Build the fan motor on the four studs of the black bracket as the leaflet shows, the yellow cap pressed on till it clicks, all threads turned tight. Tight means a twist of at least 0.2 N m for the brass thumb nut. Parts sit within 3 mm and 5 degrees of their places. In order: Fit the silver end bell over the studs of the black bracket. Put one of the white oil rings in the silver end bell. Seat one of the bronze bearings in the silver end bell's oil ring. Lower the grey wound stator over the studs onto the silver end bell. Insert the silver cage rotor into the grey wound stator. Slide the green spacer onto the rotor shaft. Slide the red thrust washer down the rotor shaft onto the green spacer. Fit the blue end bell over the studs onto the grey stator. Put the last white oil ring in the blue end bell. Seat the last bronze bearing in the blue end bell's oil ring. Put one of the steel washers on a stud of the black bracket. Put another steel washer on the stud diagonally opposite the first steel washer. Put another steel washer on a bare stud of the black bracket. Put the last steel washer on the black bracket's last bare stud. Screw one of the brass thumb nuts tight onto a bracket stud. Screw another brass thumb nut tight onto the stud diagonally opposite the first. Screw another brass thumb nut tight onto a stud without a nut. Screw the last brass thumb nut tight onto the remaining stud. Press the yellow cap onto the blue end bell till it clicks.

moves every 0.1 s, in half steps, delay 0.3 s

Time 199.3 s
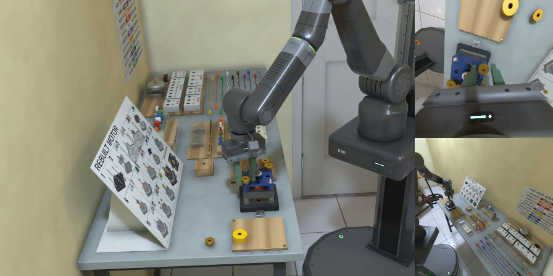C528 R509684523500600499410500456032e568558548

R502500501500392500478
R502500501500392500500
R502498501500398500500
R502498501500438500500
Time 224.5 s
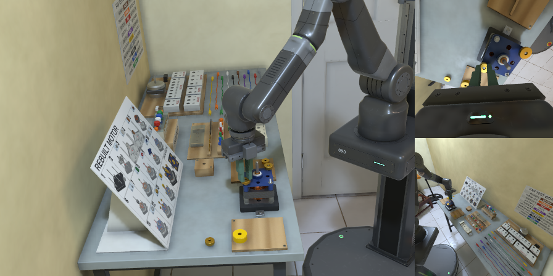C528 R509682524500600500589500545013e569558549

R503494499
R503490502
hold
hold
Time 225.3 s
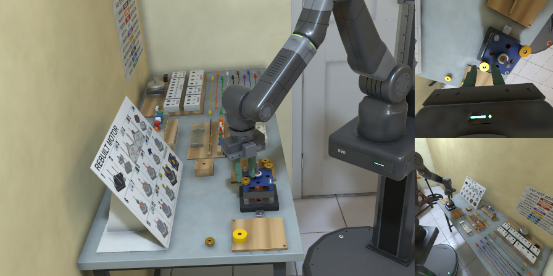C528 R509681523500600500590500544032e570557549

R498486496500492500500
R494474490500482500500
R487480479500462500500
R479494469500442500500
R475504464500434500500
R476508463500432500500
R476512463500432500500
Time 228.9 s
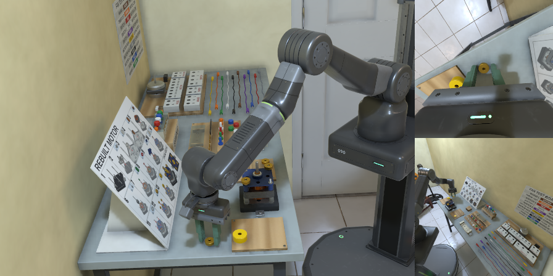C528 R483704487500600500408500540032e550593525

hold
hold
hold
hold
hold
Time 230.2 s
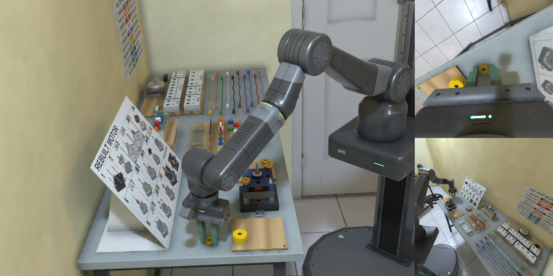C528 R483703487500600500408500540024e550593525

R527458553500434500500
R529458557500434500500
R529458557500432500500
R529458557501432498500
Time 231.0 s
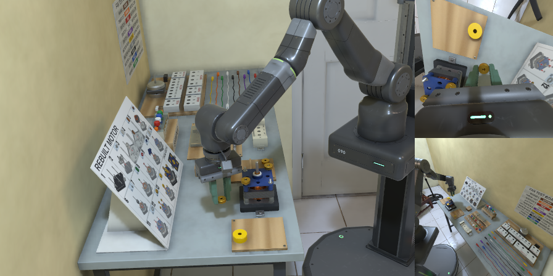C528 R493684507500600500409500459024e559570539

R530466555502434501500
R530468555500434500500
R529468554500432500500
R528472556500432500500
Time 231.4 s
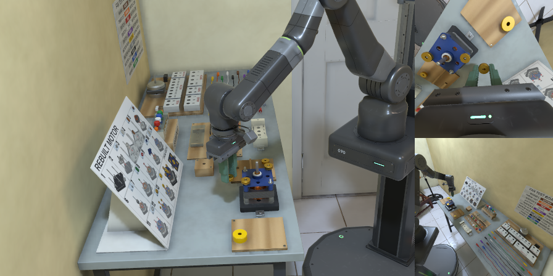C528 R499676519500600500442500419024e566560548

R529480554500434500500
R526498550500440500500
R522516541500450500500
R514526524500468500500
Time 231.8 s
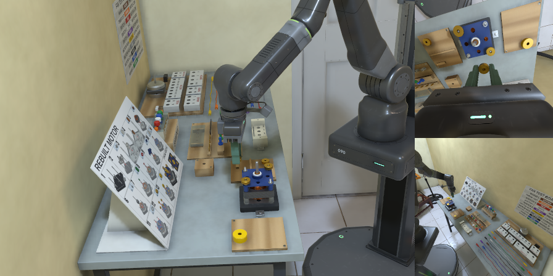C528 R505669531500600500490500401024e573552557

R507528511502486501500
R502520504
R502510501500498500500
hold
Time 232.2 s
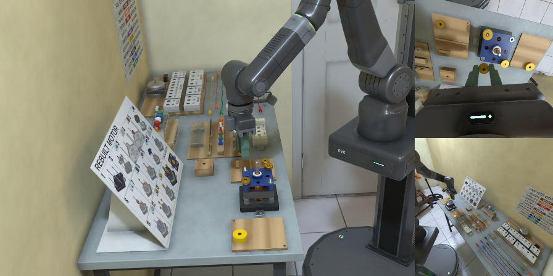C528 R509672540500600499526499404024e574550560

hold
hold
R503516499
R503532499
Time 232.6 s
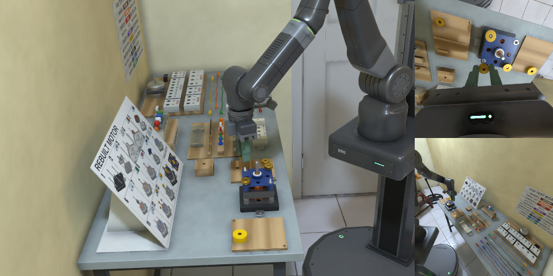C528 R509675541500600500529500404024e573551559

R503530499
R503520502
R503514502
R502512501
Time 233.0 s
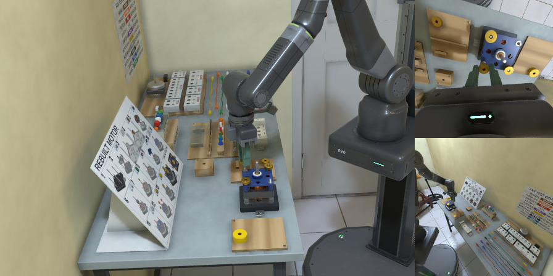C528 R509680540500600500529500404024e571553558

hold
hold
R503500499500546500490
R503500499500592500500
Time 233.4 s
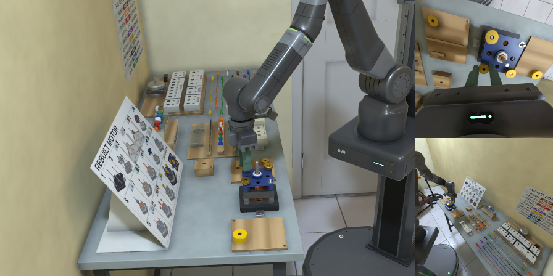C528 R509683540500600500529500404024e569554557

R503500499500606500500
R503500499500606500500
R503500499500606500500
R503502499500606500500
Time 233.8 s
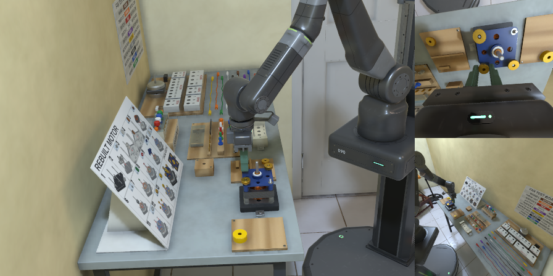C528 R509683540500600500484500401024e568554557

R503502499500608500500
R503502499500608500500
R503502499500606500500
R503502499500606500500
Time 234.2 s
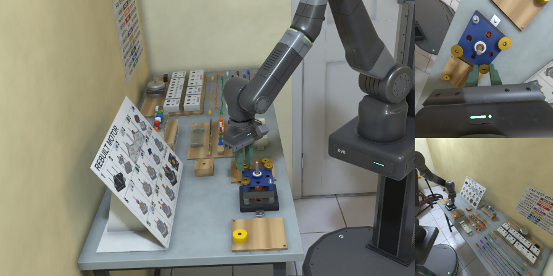C528 R509683540500600500417500444024e568554557

R503502499498608499500
R503502499498608499500
R503502499500606500500
R503502499500606500500
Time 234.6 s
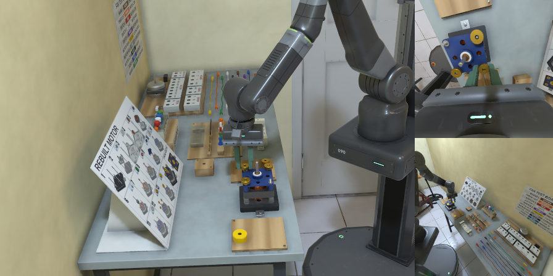C528 R510683540500600500403500523024e568555557

R503502499500608500500
R503502499500608500500
R503502499500606500500
R503502499500606500500
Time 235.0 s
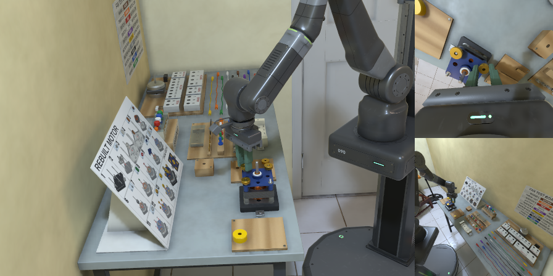C528 R510683540500600500451500587024e568555557

R503502499500608500500
R502502501500608500500
R502502501500606500500
R502502501500606500500
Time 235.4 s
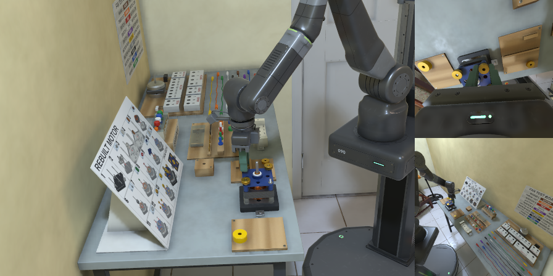C528 R510683540500600500530500595024e568555557

R503502499499608502500
R503502499500608500500
R503502499500606500500
R502502501500606500500
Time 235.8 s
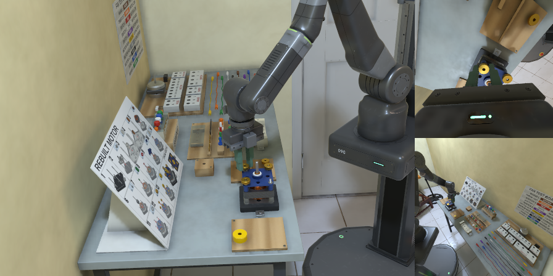C528 R510683540500600500590500543024e568555557

R502502501500608500500
R502502501500602500510
R503502499500568500508
hold
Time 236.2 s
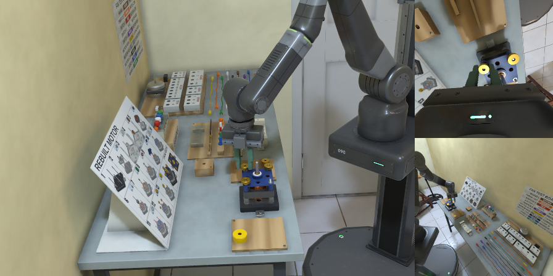C528 R509683540500600500593500463024e568555557

R502500501499466502500
R502498501499416502500
R503498502500396500500
R502498501500392500500
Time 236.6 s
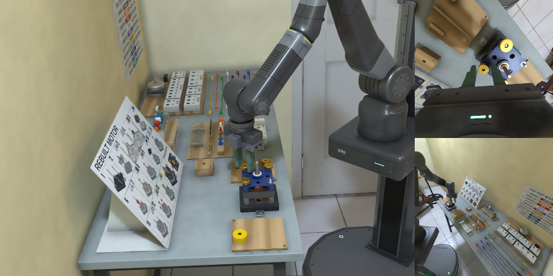C528 R510684540500600500573500432033e568555556

R502498501500392500500
R502498501500392500500
R502498501500390500500
R502500501500390500500
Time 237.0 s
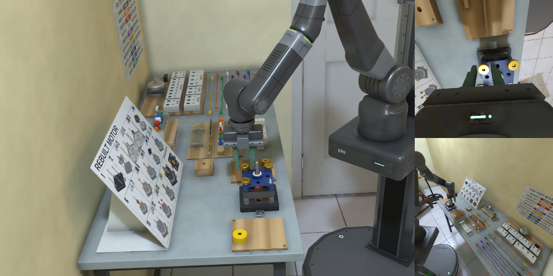C528 R510684540500600500600500504032e568555557

R502500501500392500500
R503498499500392500500
R503498499500392500500
R502498501500392500500
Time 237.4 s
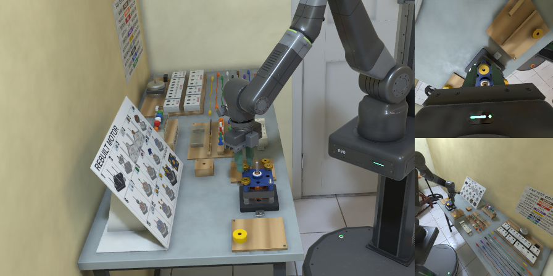C528 R510684540500600500564500577032e568555557

R502498501500390500500
R502500501500390500500
R502500501500392500500
R502498501500392500500
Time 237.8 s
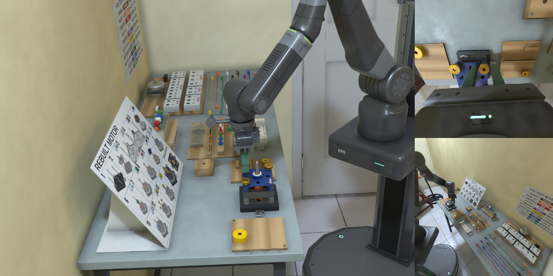C528 R510683540500600500486500599032e568555557

R502498501500392500500
R502498501499392502500
R502498501499392502500
R503498499500392500500
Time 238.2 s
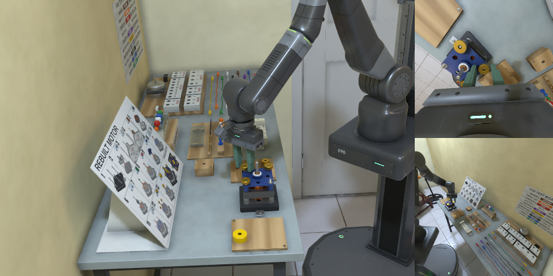C528 R510683540500600500417500555032e568555557

R503500499500390500500
R502500501500390500500
R502498501500392500500
R502498501499392502500
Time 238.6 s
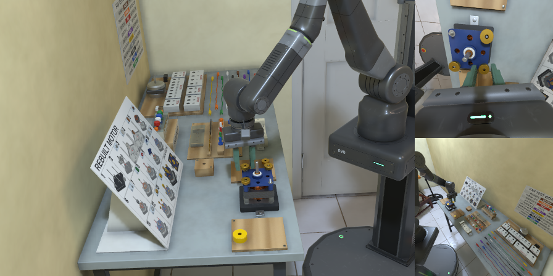C528 R510683540500600500403500476032e568555557

R502498501499392502500
R502498501500392500478
R502498501502390501500
R503500499500398500500
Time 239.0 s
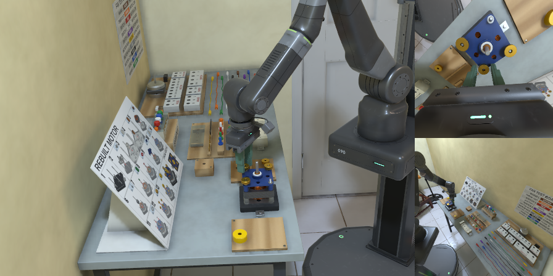C528 R510684540500600500453500412032e568555557

R504498500500438500500
hold
hold
hold
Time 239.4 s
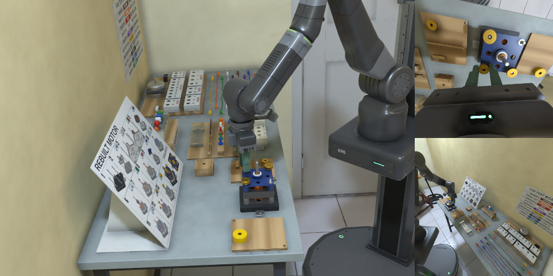C528 R509684540500600500528500404024e568555557

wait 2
R503498499500546500500
R503500499500592500500
R503500499500608500500
R503500499500610500500
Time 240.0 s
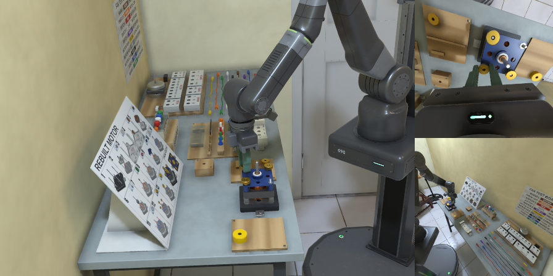C528 R509684540500600500527500404024e568555557

R503500499499610502500
R503500499499610502500
R503500499500608500500
R503500499498608499500
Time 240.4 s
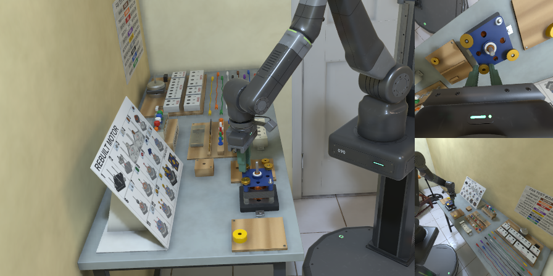C528 R509684540500600500449500414024e568555556

R503500499498610499500
R503500499500610500500
R503500499500608500500
R503500499500608500500
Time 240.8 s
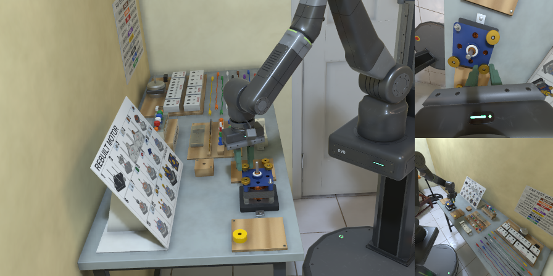C528 R509684540500600500402500479024e568555557

R503500499500608500500
R503500499500606500500
R503500499499606502500
R503500499499608502500
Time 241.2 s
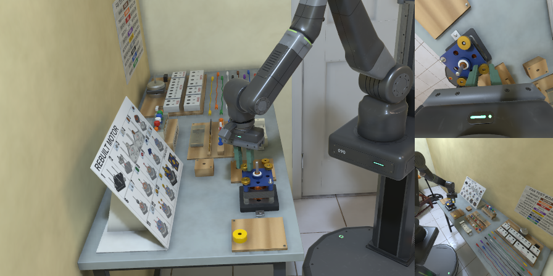C528 R510684540500600500419500559024e568555556

R503500499500608500500
R503500499498608499500
R503500499500608500500
R502500501500608500500
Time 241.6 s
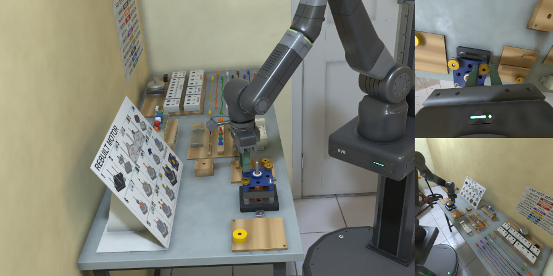C528 R510684540500600500488500599024e568555556

R503500499499606502500
R503500499499606502500
R503500499498608499500
R503500499498608499500
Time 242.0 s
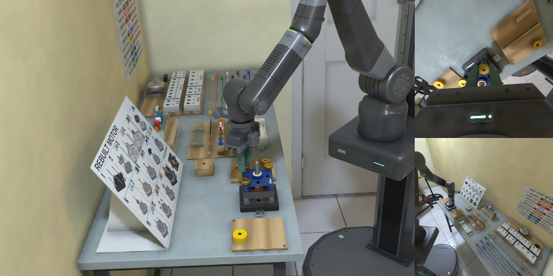C528 R510684540500600500565500576024e568555556

R502500501500608500500
R502500501500608500500
R502500501500608500500
R503500499500600500510
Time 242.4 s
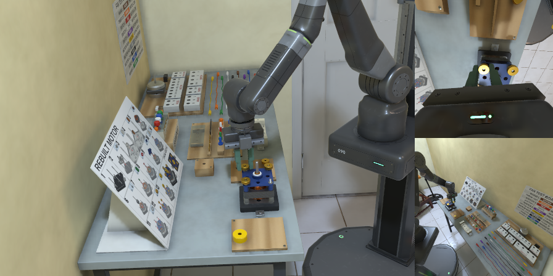C528 R510684540500600500600500504024e568555557

R503500499500568500508
hold
R503500499500466500500
R502500501500416500500
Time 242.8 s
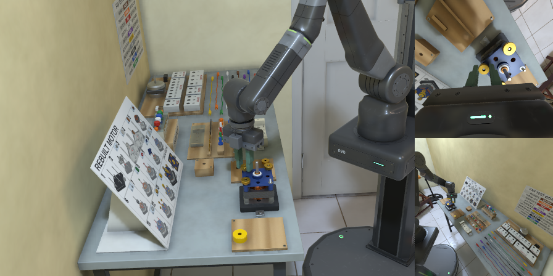C528 R509684540500600500575500433024e568555557

R502498501500396500500
R502498501500392500500
R502498501499390502500
R503498502499390502500
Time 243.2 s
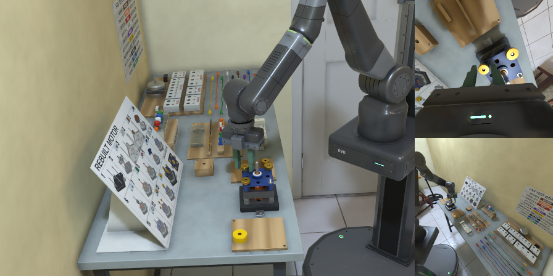C528 R509684540500600500593500464032e568555556

R503498502500392500500
R502498501500392500500
R500500500500392500500
R502498501500392500500
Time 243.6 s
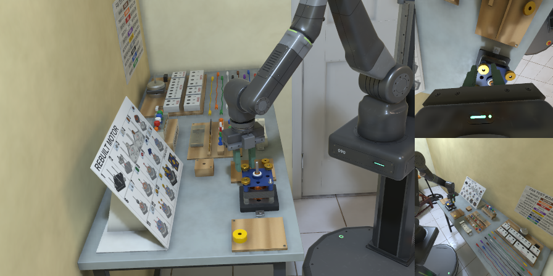C528 R510684541500600500589500545032e568555557

R503498499500392500500
R503498499500392500500
R502500501500390500500
R502500501500390500500
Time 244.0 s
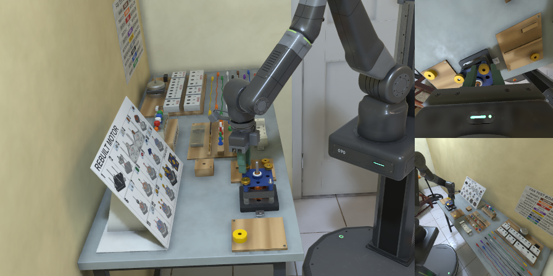C528 R510684540500600500527500596032e568555557

R502498501500392500500
R502498501499392502500
R502498501499392502500
R502498501502392501500
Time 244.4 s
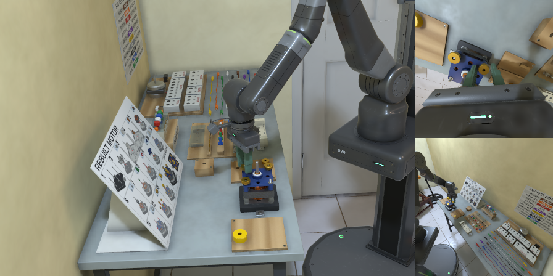C528 R510684540500600500446500584032e568555557

R503498499502390501500
R503500499500390500500
R502498501500392500500
R502498501500392500500
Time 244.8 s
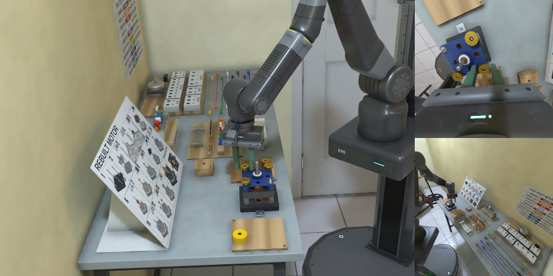C528 R509684540500600500401500516032e568555557

R502498501500392500500
R502500501500392500500
R502500501500392500500
R502498501500392500478
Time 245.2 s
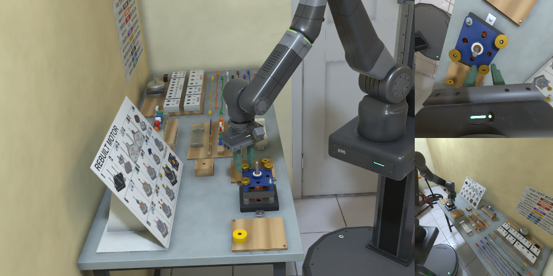C528 R510684540500600500422500438032e568555556

R502498501499390502500
R502498501499398502500
R503498499500438500500
R503498499
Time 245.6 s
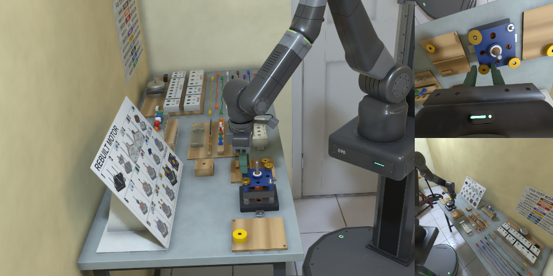C528 R509684540500600500494500400032e568555556

R503498499500498500500
hold
hold
hold
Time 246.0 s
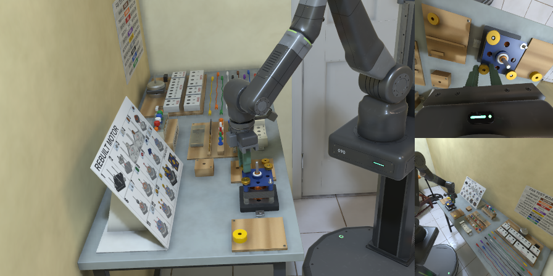C528 R510684540500600500531500405023e568555556

R502498501500546500500
R502498501500592500500
R503498499500606500500
R503498499500606500500
R503498499500606500500
R503498499500608500500
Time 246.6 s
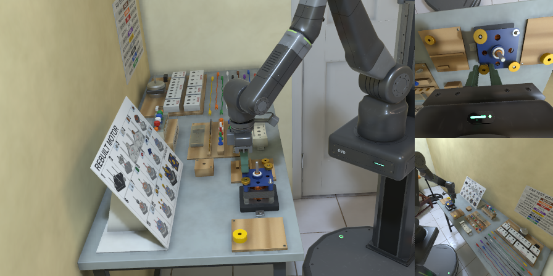C528 R510684540500600500487500401023e568555556

R503498499500608500500
R503498499500608500500
R503498499500608500500
R503498499500608500500
